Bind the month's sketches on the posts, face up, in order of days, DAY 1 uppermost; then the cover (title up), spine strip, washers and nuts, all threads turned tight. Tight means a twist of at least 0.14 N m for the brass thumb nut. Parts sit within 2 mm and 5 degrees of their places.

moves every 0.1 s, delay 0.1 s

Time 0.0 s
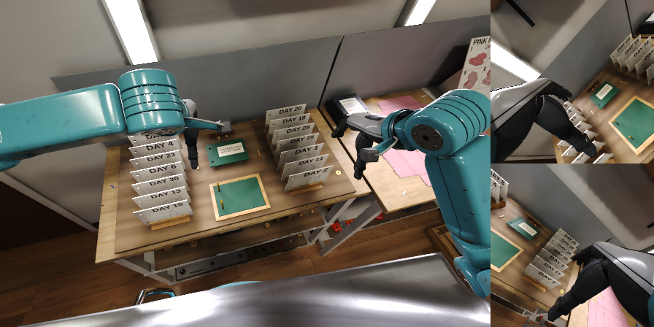C555 R563599331500600500484500599096t515488623i521606624m504606625e605595264 L476593333500600500516500401096t515512623i521394624m504394625e409552291 E491556

hold
B502504505
B506515519
B511529536
B515540551
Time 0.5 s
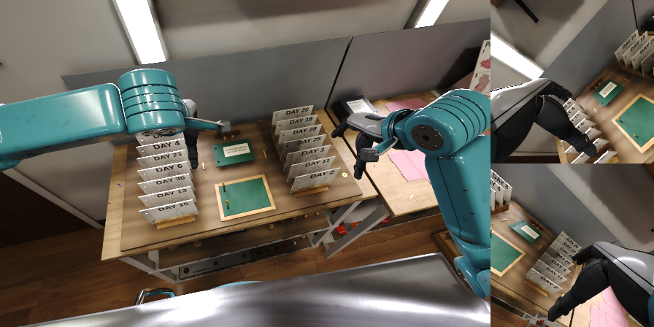C555 R563599331500600500484500599096t515488623i521606624m504606625e606595262 L476592333499600500516500401096t515512623i521394624m504394625e410552292 E491556

B518548560
B519550563
B517546559
B514538549
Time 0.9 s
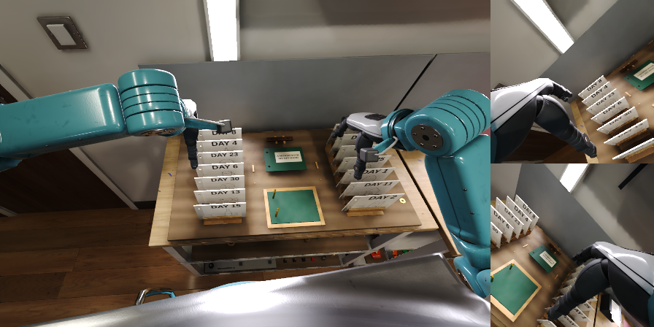C555 R563599331500600500484500599096t515488623i521606624m504606625e609595260 L476593333500600500516500401096t515512623i521394624m504394625e414552292 E491556

B510527534
B505513517
hold
hold
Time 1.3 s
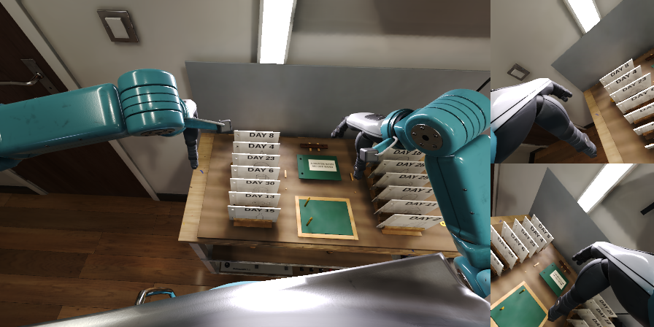C555 R564599331501600500484500599096t515488623i521606624m504606625e606595264 L477593333501600500516500401096t515512623i521394624m504394625e410552291 E491556

hold
hold
hold
hold
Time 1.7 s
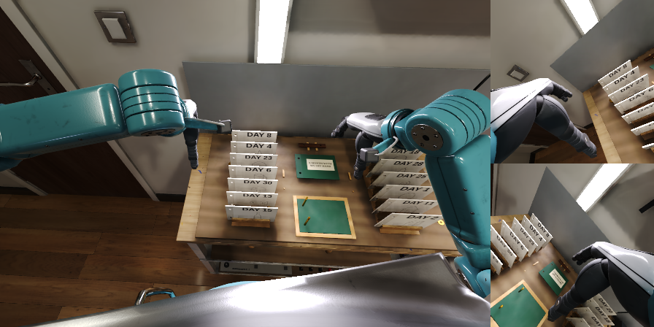C555 R563599331500600500484500599096t515488623i521606624m504606625e606595264 L477593333500600500516500401096t515512623i521394624m504394625e409552291 E491556

hold
R500501500 L500501500
R499505500e502504500 L499505500e502516498
R500512500e504509501 L500512500e504532497
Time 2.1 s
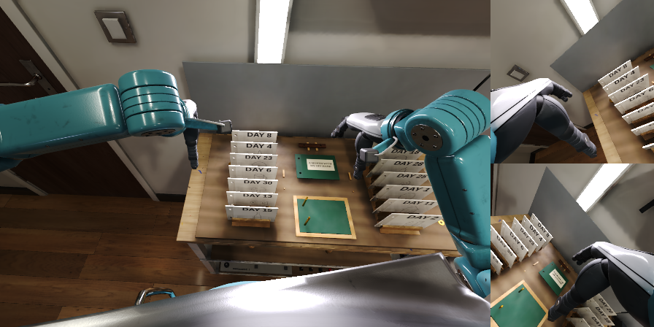C555 R563599331500600500484500599096t515488623i521606624m504606625e605595264 L476593333500600500516500401096t515512623i521394624m504394625e409552291 E491556

R501519500e505516501 L501519500e505541498
R500524501e504520500 L500524501e505544497
R500527501e504521498 L500528501e505544497
R500525500e503520499 L500526500e505540498
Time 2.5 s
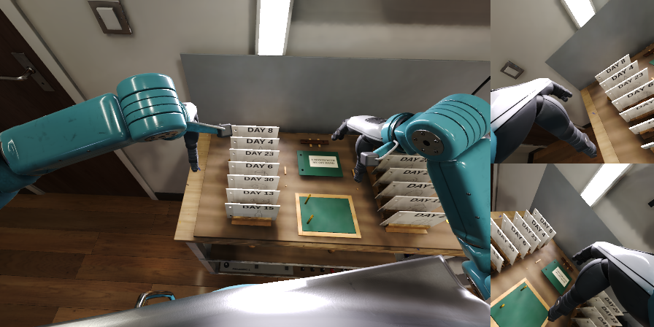C555 R563600329500600500484500599096t515488623i521606624m504606625e607593262 L477594332500600500516500401096t515512623i521394624m504394625e411560288 E491556

R500523500e503520500 L500524500e505537499
R500521500e503519502 L500521500e504534500
R500522501499500500500e505517502 L500521500e505534500
R500522501e506516503 L500520500e505532500
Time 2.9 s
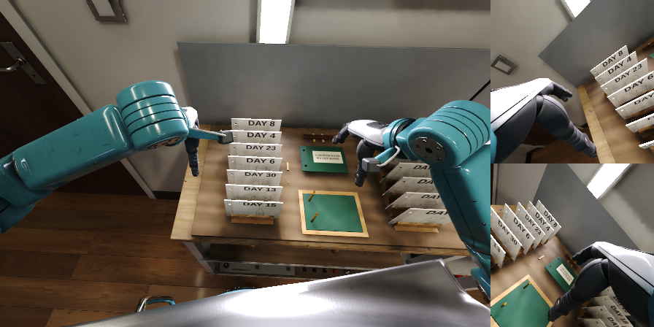C555 R564601327500600500484500599096t515488623i521606624m504606625e609592259 L477594330500600500516500401096t515512623i521394624m504394625e414567285 E491556

R500524501499500500500e504518502 L500521500e505533500
R500525501499500500500e501521502 L500521500e507535499
R500524502498500500500e500521503 L500519500e508536499
R500519502e500520506 L500515500e510533501
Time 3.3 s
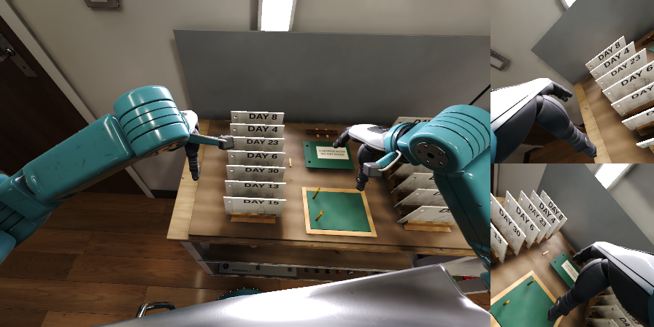C555 R564602325500600498484502599096t515488623i521606624m504606625e611591258 L477594327500600500516500401096t515512623i521394624m504394625e416573282 E491556

R500511501e500514506 L500508499e511527500
Le508515499
hold
hold
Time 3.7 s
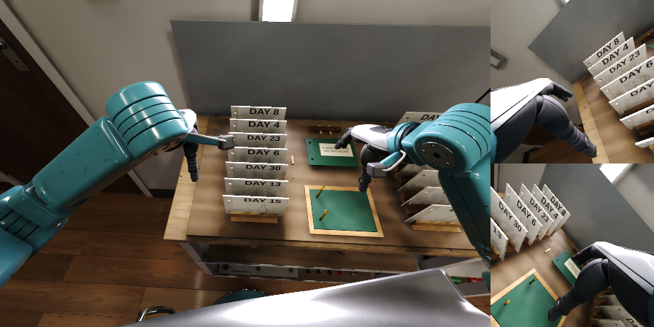C555 R565600324500600497484503599096t515488623i521606624m504606625e611592258 L478592325500600500516500401096t515512623i521394624m504394625e420579281 E491556

hold
hold
E491498
E468492
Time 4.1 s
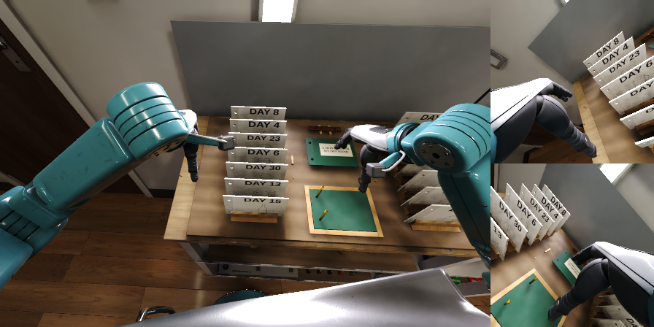C555 R564601324500600497484503599096t515488623i521606624m504606625e611592258 L477592325500600500516500401096t515512623i521394624m504394625e420579280 E491556

E435485
E408478
E396475
E404477
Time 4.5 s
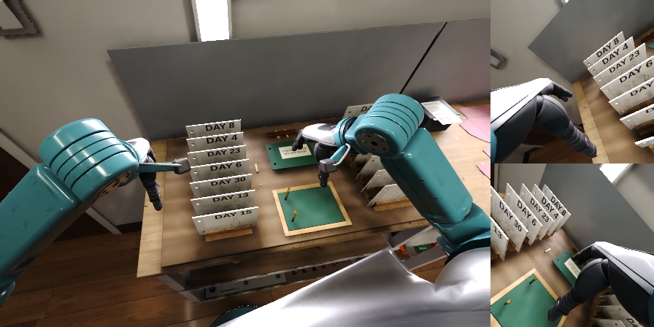C551 R537602336501600497457503590096t515488623i521606624m504606625e600593286 L453593312500600500543500410096t515512623i521394624m504394625e411580253 E475552

E432484
hold
hold
hold
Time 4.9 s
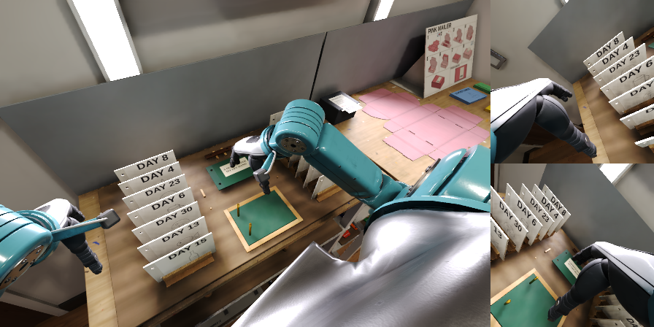C547 R507603339502600498433503574096t515488623i521606624m504606625e582594310 L433594293500600500567500426096t515512623i521394624m504394625e409581225 E458548

hold
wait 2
L499499499
L495496493497501500500e491490497
L490493485493503501500e479476494
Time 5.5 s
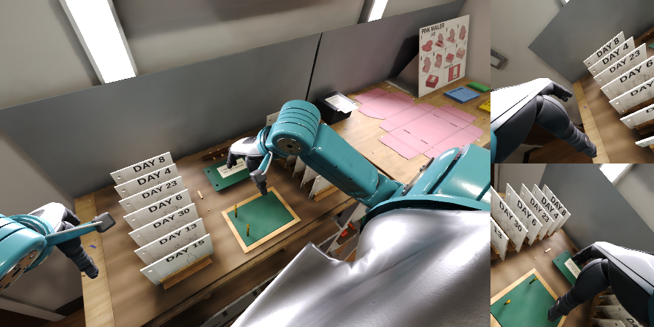C547 R506603339502600498432503574096t515488623i521606624m504606625e581594311 L432594292500600499568499426096t515512623i521394624m504394625e409581224 E458548

L483488474489504501500e468461488
L476485466486506501500e464455480
L475485463488509501500e467458470
L477488464493512500500e472464458
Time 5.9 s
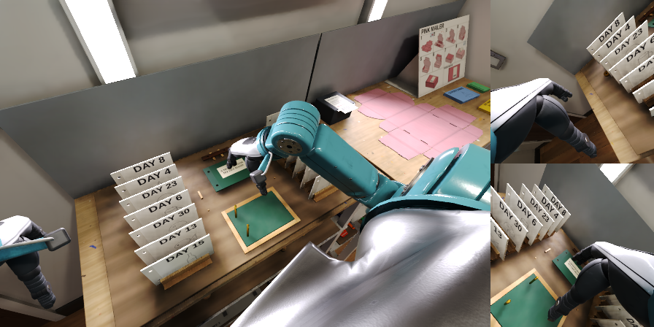C547 R506603339502600498432503574096t515488623i521606624m504606625e581594310 L424589279497599483562488422096t515512623i521394624m504394625e397567218 E458548

L479491467498515499500e478471448
L480494470501517498500e486482441
L481495471503518497500
L481496471503518496500
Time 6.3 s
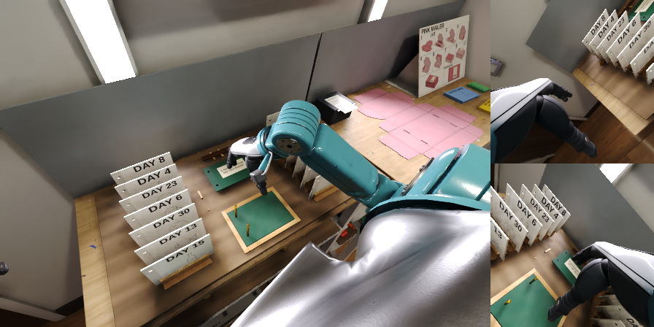C547 R506603339502600498432503574096t515488623i521606624m504606625e581594311 L415586265495598482542486410096t515512623i521394624m504394625e388555197 E458548

L481496471503518496500
L481496471504518497500
L481496471504518497500
L481496471504518497500
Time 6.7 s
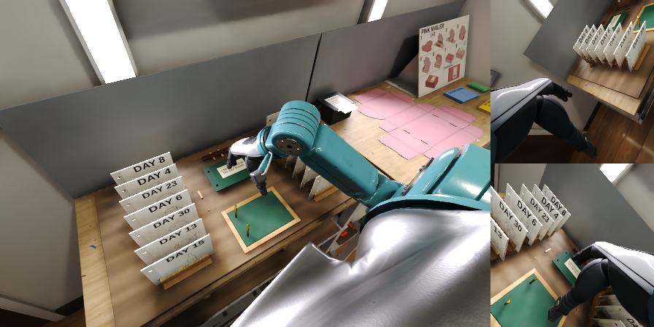C547 R506603339502600498432503574096t515488623i521606624m504606625e581594310 L407584253495599489515490402096t515512623i521394624m504394625e390548169 E458548

L481495472504519497500
L481495472503519497500
L481496472503518497500
L481496473504517498500
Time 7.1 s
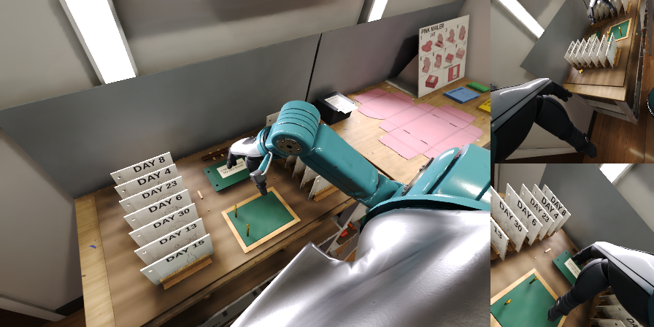C547 R506603339502600498432503574096t515488623i521606624m504606625e581594310 L399582241498600495488495401096t515512623i521394624m504394625e399538150 E458548

L485497479503514498500
L491498486502510499500
L496499493
L499500498500502500500
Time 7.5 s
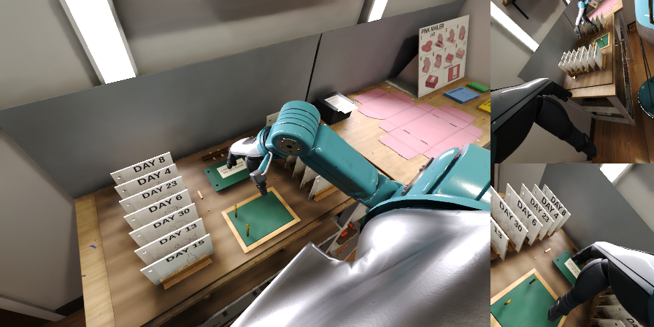C547 R506603339502600498432503574096t515488623i521606624m504606625e581594310 L393580233500600500470500405096t515512623i521394624m504394625e404532143 E458548

hold
L500500500
R499499500t500502501i500498501m500497500
R493495498500502498500t500508501i500492501m500492500
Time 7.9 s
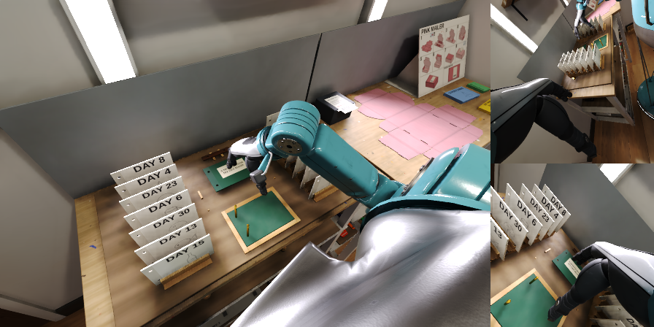C547 R506603339502600498432503574096t515488623i521606624m504606625e581594310 L393580233500600500469500405096t515512623i521394624m504394625e404532143 E458548

R484490495500504497500t500511501i500489501m500488500
R474485493499506496500t500512500i500487500m500488500e461494531
R467481491499507495500t500512500i500489500m500488500e456480544
R466480491499507495500t500512500i500489500m500488500e462458555
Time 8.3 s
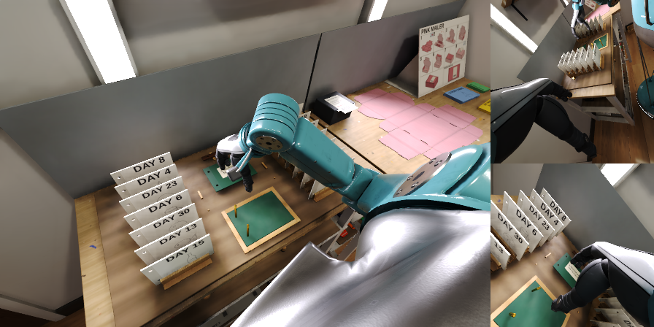C547 R497598337506600497438507578077t515501624i521592625m504593625e570593318 L393580233500600500469500405096t515512623i521394624m504394625e404532143 E458548

R469481492499507495500t500514500i500488500m500488500e469442555
R472483493499507496500t500513500i500489500m500488500e470438546
R470482492499507496500t500511500i500488500m500488500e463439534
R466481489499507495500t500509500i500488500m500488500e454441524
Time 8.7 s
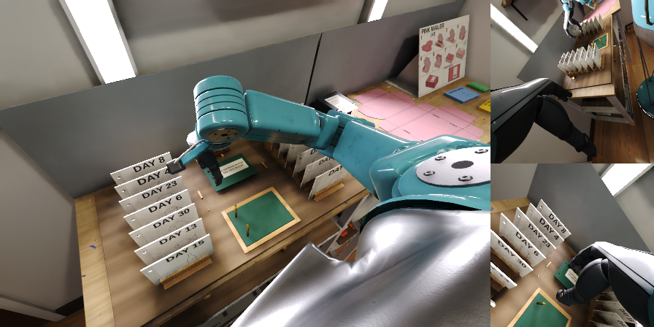C547 R484590333514599495447511584047t515516624i521578626m504578625e554572340 L393580233500600500469500405096t515512623i521394624m504394625e404532143 E458548

R463485484501506496500t500509500i500487500m500488500e450449513
R464496477504503498500t500509500i500492500m500489500e452463503
R467507471506499501500t500510500i500494500m500495500e455474495
R470516468508496502500t500501499i500497499e457480491
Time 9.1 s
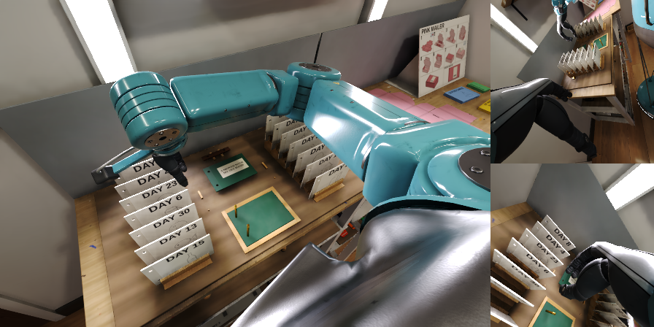C547 R469587325518598498453510588022t515527624i521564626m504564626e534550346 L393580233500600500469500405096t515512623i521394624m504394625e404532143 E458548

R475521471507496502500t501509497i500490497m500496498e462483489
R482524479505497502500t500502500i500499500m500498500e472487490
R490524488503498501500t500506499i500497499m500498499e483491493
R497519495t501511497i499494498m500497499e492496496
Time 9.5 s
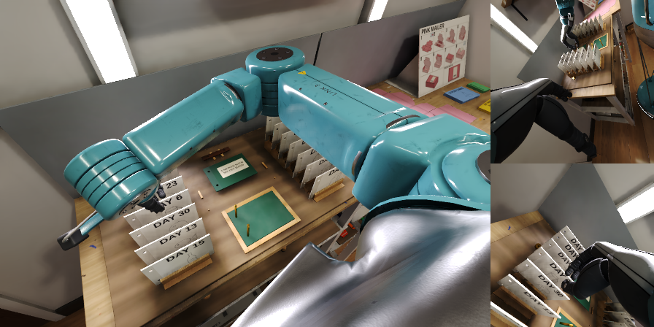C547 R460596315516598508449501586012t516533623i521559624m504561625e517543342 L393580233500600500469500405096t515512623i521394624m504394625e404532143 E458548

R499512499t500499501i500502501m500500501e498499499
Rt500501500i500500501m500499500e501500501
Rt499493503i501506502m500502501
R501500500t499496501
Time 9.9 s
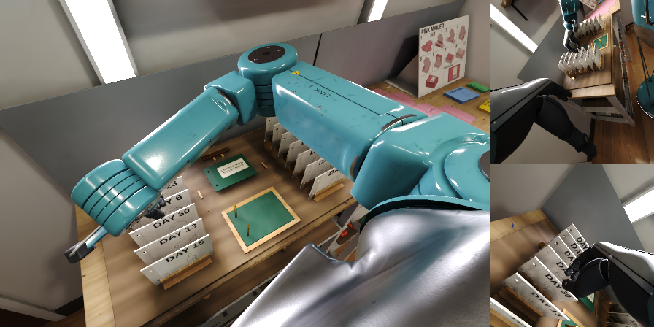C547 R459600314516598509449501586008t516536623i521558625m504560625e515542340 L393580233500600500469500405096t515512623i521394624m504394625e404532143 E458548

hold
Ri500501500
hold
hold
R500506500
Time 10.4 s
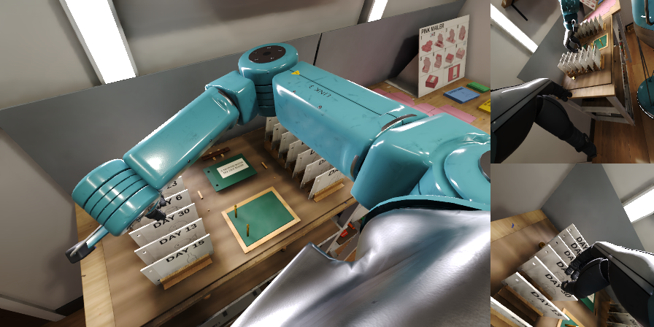C547 R459601314516598509449501586014t515532624i521561625m504561625e515542340 L393580233500600500469500405096t515512623i521394624m504394625e404532143 E458548

R500512500
R500516500500500501500
R500518500
R501517500
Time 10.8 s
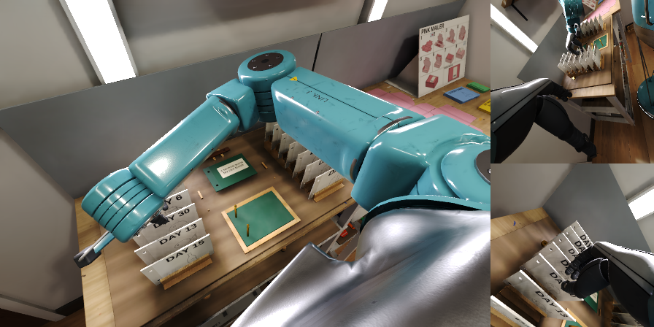C547 R459606314515598509449500586014t515532624i521561625m504561625e515545340 L393580233500600500469500405096t515512623i521394624m504394625e404532143 E458548

R500512500
R500506500
R500502500
hold
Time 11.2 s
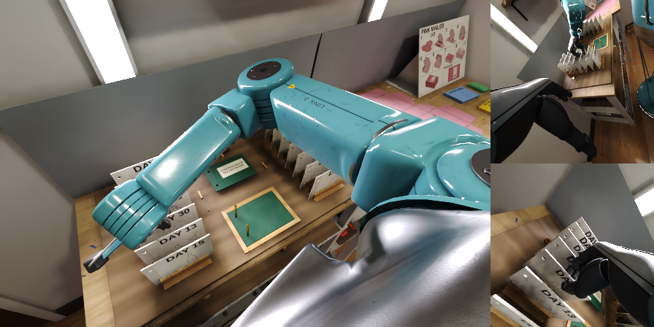C547 R460610314515599509449500586014t515532624i521561625m504561625e515548340 L393580233500600500469500405096t515512623i521394624m504394625e404532143 E458548

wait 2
Rt501508499i500496500m500494499
hold
Rt501509499i500496500m500494499
Rt501508499i500495499m500495499
Rt501508499i500494499m500495499
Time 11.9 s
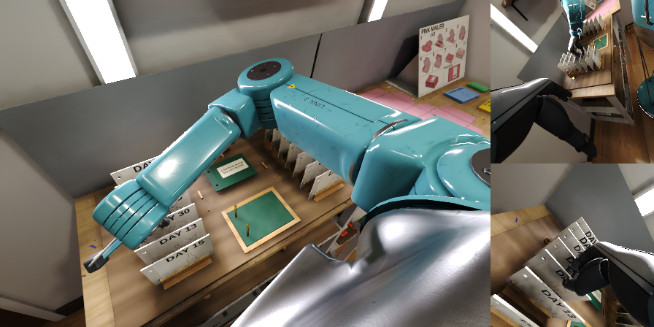C547 R459610314515599509449500586002t516539623i521558625m504556624e515548340 L393580233500600500469500405096t515512623i521394624m504394625e404532143 E458548

Rt501510498m500493498
Rt501513496i499494498
Rt501516494i499492497m501492496
Rt501516493i499491496m501491495
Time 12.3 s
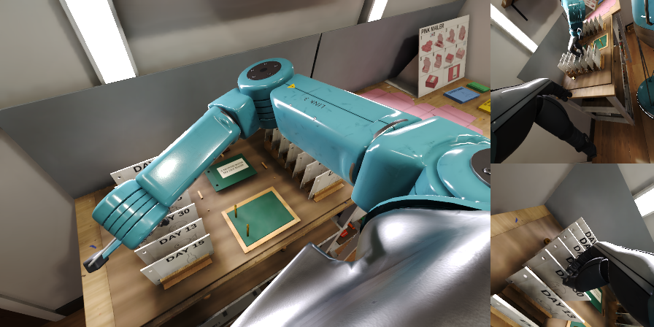C547 R459610314515599509449500586000t516541624i521555625m504555625e515548340 L393580233500600500469500405096t515512623i521394624m504394625e404532143 E458548

Ri499491496
hold
hold
R500495500
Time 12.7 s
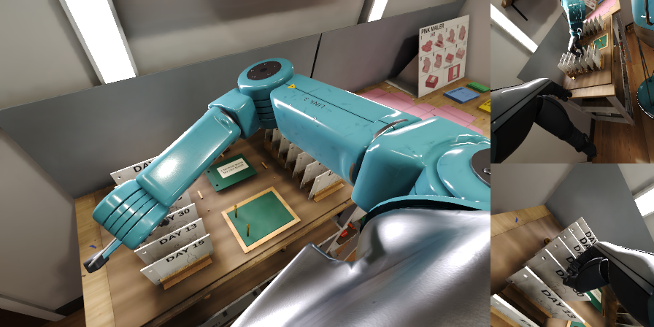C547 R459610314515599509449500586000t516542624i521554625m504554625e515548340 L393580233500600500469500405096t515512623i521394624m504394625e404532143 E458548

R500487501
R500474503497500498500e503482504
R502463506494500496500e507468507
R504454510490500494500e513459508
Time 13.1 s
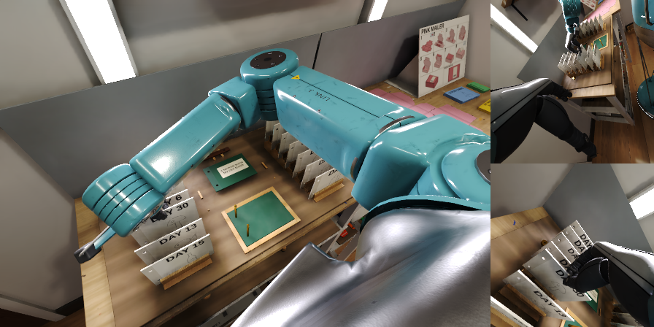C547 R460602315517598506449504586000t516542624i521555625m504554624e516544341 L393580233500600500469500405096t515512623i521394624m504394625e404532143 E458548

R508452514486500492500e520465508
R517463518483500490500
R528479521482500489500
R539497524480500488500
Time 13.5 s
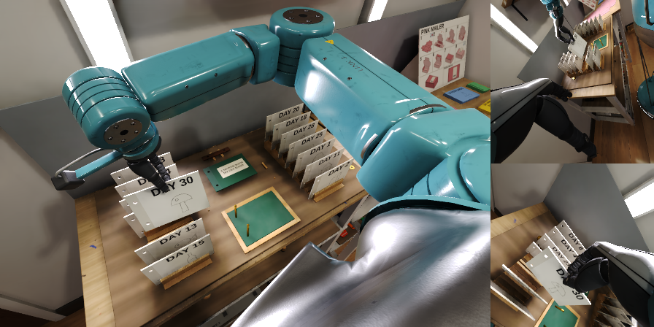C547 R466585321529595485451528582000t516542624i521555625m504553624e525531345 L393580233500600500469500405096t515512623i521394624m504394625e404532143 E458548

R546510526479500488500
R549516527479500487500
R549518526480500487500
R544521524480500487500
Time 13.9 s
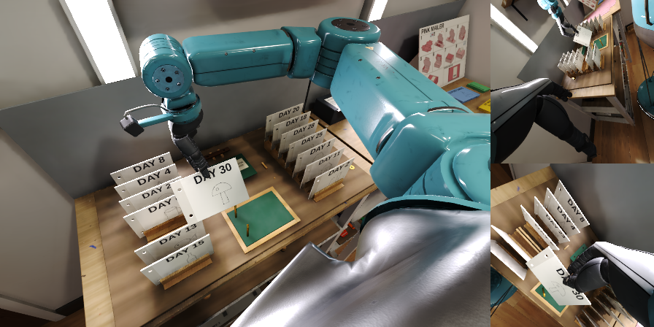C547 R486588331545579458459560569000t516542624i521555625m504553624e544535349 L393580233500600500469500405096t515512623i521394624m504394625e404532142 E458548

R537523521479500487500e515511500
R527527516479500486500
R520530513479501486500
R517532511479501486500
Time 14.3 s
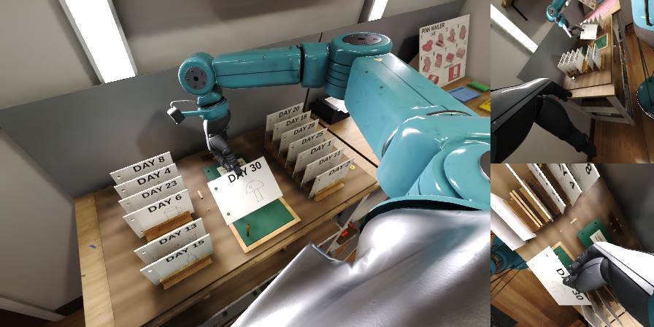C547 R501598338558552437474585545000t516542624i521555625m504553624e552540349 L393580233500600500469500405096t515512623i521394624m504394625e404532142 E458548

R517532511480500486500
R514531509481500486500
R510529507483501488500e465520491
R506521504488501491500e469514492
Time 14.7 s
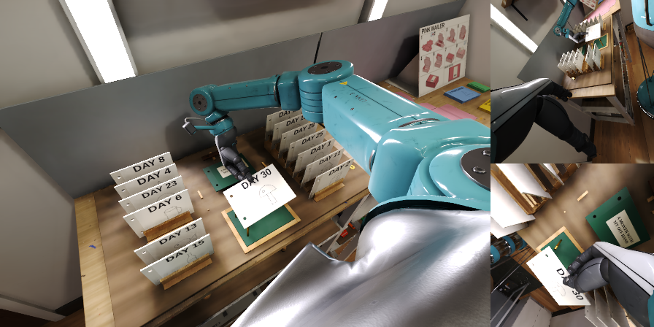C547 R508610342564517425494598517000t516542624i521555625m504553624e542551347 L393580233500600500469500405096t515512623i521394624m504394625e404532142 E458548

R503513502493500494500
hold
hold
hold
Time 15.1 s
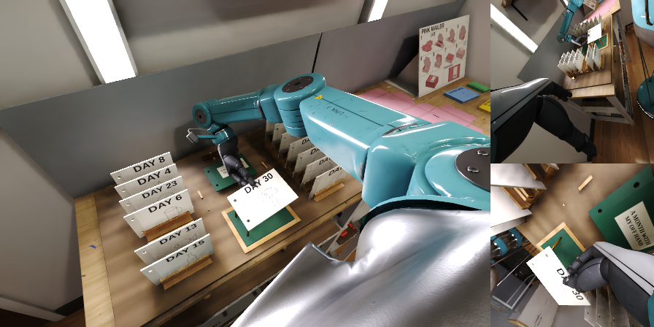C547 R509614343565505424501600507000t516542624i521555625m504553624e532556344 L393580233500600500469500405096t515512623i521394624m504394625e404532142 E458548

hold
hold
R500503500
R500505499
R500507499
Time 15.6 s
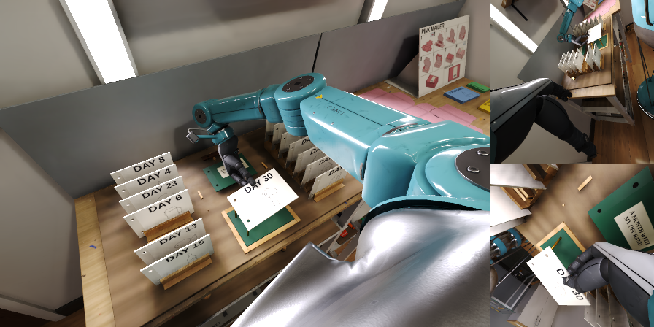C547 R509615343565505424501600508000t516542624i521555625m504553624e532556344 L393580233500600500469500405096t515512623i521394624m504394625e404532143 E458548

R500508499
R500508499
R500507500
R500506501
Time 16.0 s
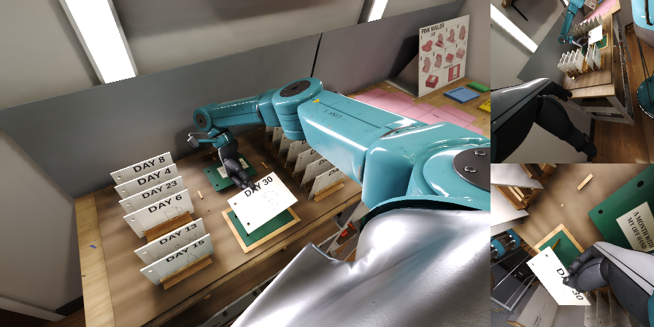C547 R509618342565505424501600508000t516542624i521555625m504553624e531558343 L393580233500600500469500405096t515512623i521394624m504394625e404532143 E458548

R500507500
R500511500501500500500
R500513500502500501500
R500512500502499501500
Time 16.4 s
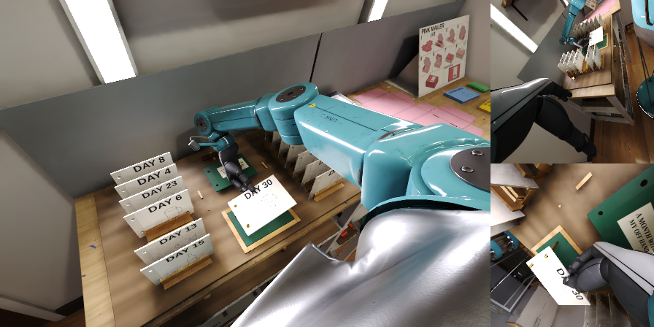C547 R509622343565506424501600508000t516542624i521555625m504553624e530560342 L393580233500600500469500405096t515512623i521394624m504394625e404532143 E458548

R500510499502499500500
R500506500
hold
hold
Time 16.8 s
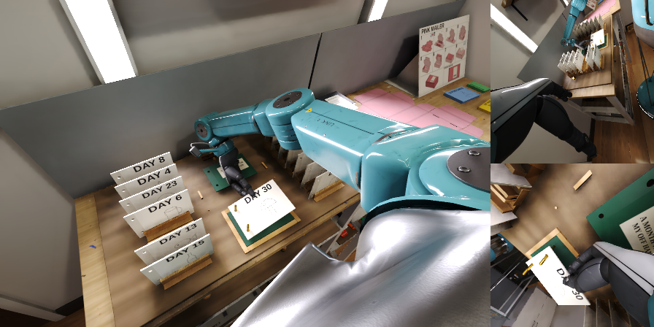C547 R509626342565508425501599511000t516542624i521555625m504553624e529562341 L393580233500600500469500405096t515512623i521394624m504394625e404532143 E458548

hold
R500500500503500502500t499502499i500495498m500499499
R500501499507500504500t501500500i500499500m500499500
R502502498511499506500t500499500i500501500m500501500
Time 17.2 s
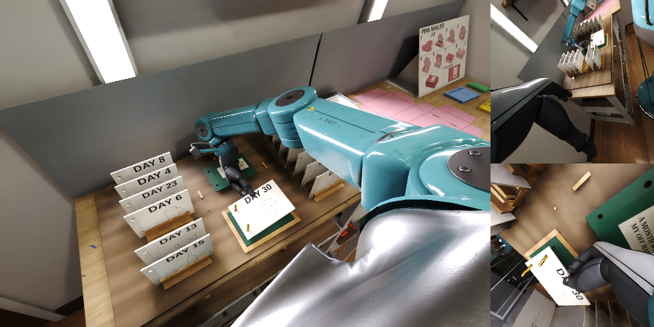C547 R509626342565512425499599514000t516541624i521555625m504554624e530562342 L393580233500600500469500405096t515512623i521394624m504394625e404532143 E458548

R502503498514498508500i500502500m500501500
R502503498516499510500t500499500i500503500m500502500
R502503497516499511500t500498499i500504500m500502499e531483508
R502503497515499511500t500494500i500504500m500505499
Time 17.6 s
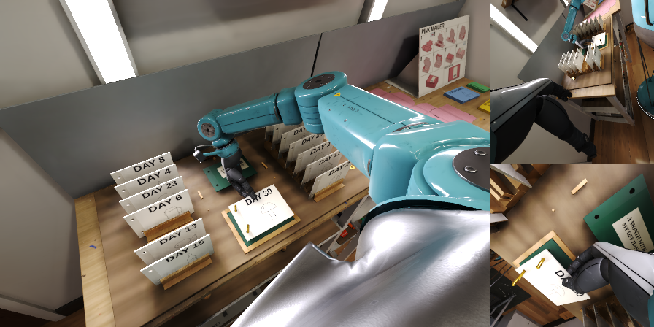C547 R510628342564535432486593535003t516539624i521558625m504557625e542556346 L393580233500600500469500405096t515512623i521394624m504394625e404532143 E458548

R502504498514499512500t499492500m500505500
R502504501514500512500t499495501
R503503506513500511500m500501501
R505498518510500509500
